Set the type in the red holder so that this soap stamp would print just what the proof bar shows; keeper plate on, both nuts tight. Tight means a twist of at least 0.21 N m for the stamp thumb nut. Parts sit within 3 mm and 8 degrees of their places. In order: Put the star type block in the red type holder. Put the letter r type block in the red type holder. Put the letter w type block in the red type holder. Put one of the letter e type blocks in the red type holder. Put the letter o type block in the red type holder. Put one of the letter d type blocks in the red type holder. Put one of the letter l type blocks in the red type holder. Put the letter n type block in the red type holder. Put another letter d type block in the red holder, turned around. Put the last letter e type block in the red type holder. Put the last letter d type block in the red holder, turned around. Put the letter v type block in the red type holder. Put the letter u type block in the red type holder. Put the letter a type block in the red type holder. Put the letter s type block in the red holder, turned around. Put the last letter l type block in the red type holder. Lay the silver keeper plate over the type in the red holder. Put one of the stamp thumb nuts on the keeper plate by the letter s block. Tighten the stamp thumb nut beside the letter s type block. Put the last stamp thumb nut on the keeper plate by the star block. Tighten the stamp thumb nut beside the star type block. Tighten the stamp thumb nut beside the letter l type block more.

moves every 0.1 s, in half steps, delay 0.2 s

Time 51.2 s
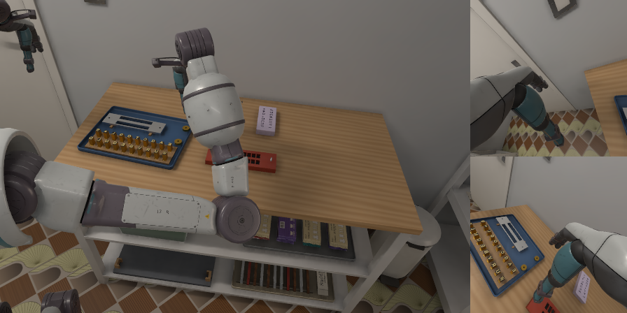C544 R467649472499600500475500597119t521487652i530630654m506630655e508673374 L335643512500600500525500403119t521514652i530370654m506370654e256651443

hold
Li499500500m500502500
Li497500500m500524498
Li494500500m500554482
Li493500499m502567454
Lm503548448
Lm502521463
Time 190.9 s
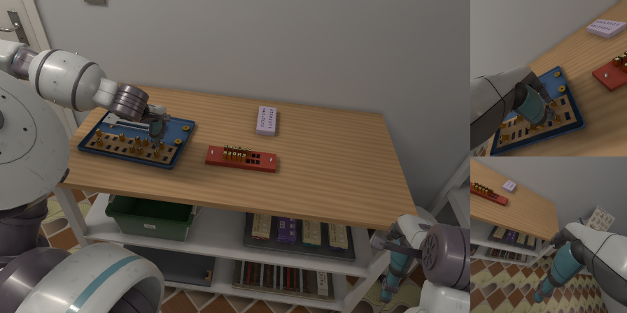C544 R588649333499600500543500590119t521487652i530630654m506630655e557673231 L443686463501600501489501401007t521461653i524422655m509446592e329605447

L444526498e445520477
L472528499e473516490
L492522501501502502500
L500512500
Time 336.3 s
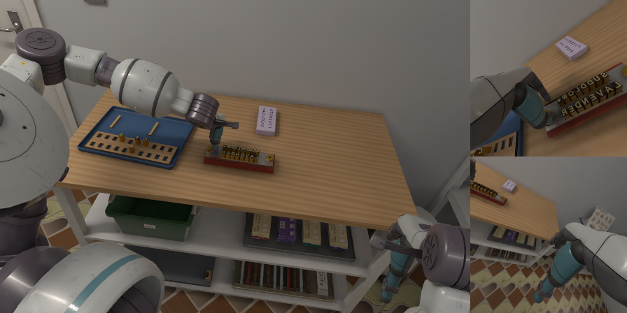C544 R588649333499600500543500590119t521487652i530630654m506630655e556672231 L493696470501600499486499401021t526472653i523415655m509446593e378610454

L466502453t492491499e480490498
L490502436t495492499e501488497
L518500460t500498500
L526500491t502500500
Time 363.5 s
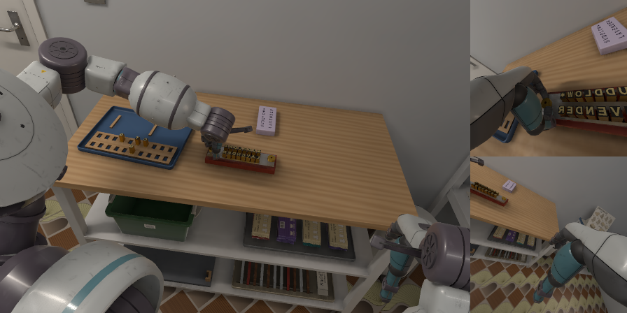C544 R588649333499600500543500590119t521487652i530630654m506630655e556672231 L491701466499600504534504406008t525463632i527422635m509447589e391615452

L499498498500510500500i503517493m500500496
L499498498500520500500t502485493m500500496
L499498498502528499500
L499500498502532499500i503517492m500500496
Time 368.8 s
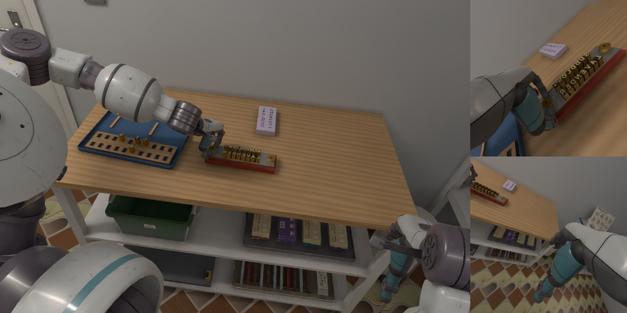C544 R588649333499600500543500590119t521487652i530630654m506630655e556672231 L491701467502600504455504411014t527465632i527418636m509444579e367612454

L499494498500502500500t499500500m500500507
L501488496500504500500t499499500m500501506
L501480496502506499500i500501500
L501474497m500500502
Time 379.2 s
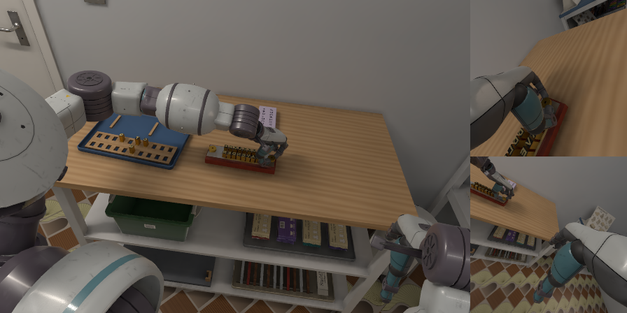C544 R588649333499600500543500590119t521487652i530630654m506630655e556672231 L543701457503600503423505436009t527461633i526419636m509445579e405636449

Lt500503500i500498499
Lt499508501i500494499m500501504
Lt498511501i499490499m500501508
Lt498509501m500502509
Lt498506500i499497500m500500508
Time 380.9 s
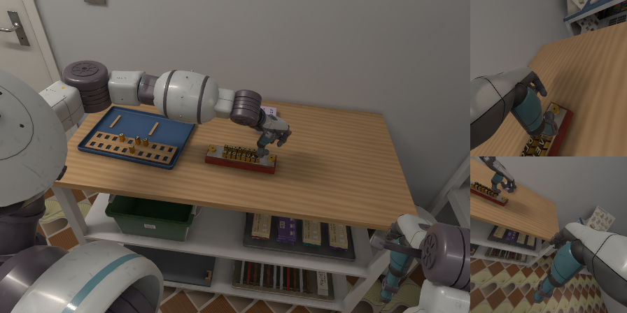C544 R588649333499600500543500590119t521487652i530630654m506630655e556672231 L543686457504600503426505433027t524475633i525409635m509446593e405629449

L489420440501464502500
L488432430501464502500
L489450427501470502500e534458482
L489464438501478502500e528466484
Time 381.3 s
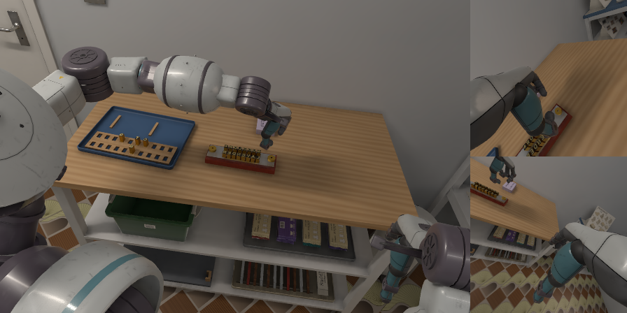C544 R588649333499600500543500590119t521487652i530630654m506630655e556672231 L541668448504600503444505417027t524475633i525409635m509446593e409618447

L492478452499486503500e521476488
Re497498499 L494484470499492503500
L497500484e509494495
Le503494497
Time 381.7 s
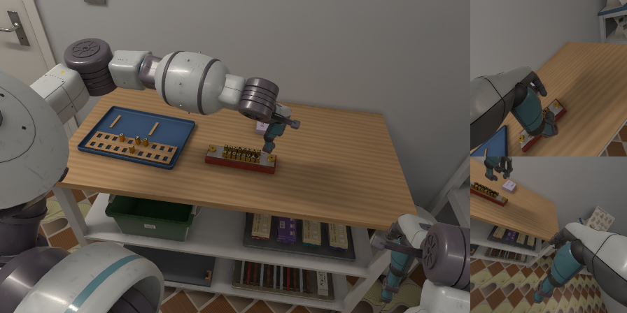C544 R588649333499600500543500590119t521487652i530630654m506630655e557672231 L539661436503600504456505410027t524475633i525409635m509446593e414610444

hold
hold
hold
hold
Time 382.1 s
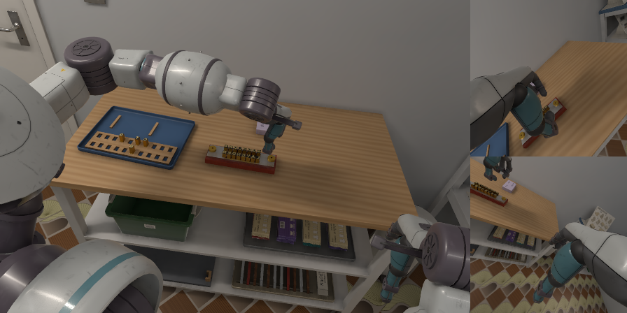C544 R588649333499600500543500590119t521487652i530630654m506630655e555672231 L539661435502600504457504410027t524475633i525409635m509446593e415609443

L500498500
hold
R500500500
hold
hold
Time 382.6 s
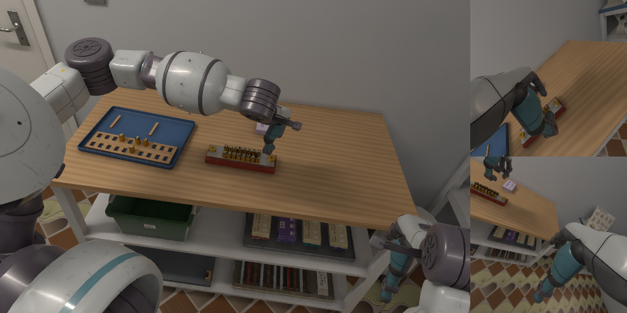C544 R588649333499600500543500590119t521487652i530630654m506630655e555672231 L539661435502600504457504410027t524475633i525409635m509446593e415609443

hold
hold
hold
hold
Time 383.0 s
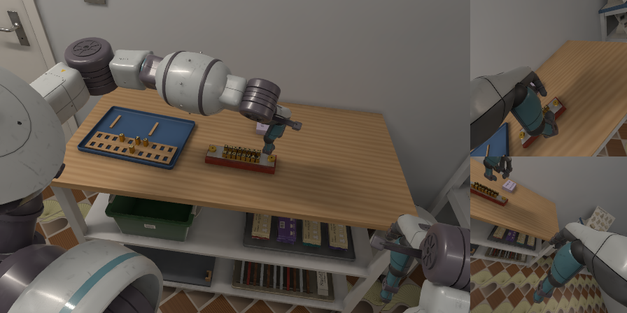C544 R588649333499600500543500590119t521487652i530630654m506630655e555672231 L539661435502600504457504410027t524475633i525409635m509446593e415609443

hold
hold
hold
hold
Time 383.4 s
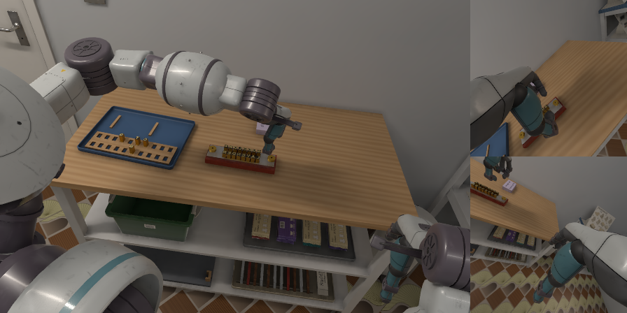C544 R588649333499600500543500590119t521487652i530630654m506630655e555672231 L539661435502600504457504410027t524475633i525409635m509446593e415609443

done
